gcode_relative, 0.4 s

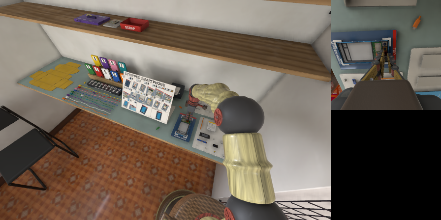R 585 349 839, 0 1 -100, 99 15 0, 9. Camera 42 234 1613, 52 31 -79, 52 -86 0

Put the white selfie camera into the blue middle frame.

G91 G1 X0.0 Y0.0 Z0.0 A0.0 B0.0 C0.0 S15.9
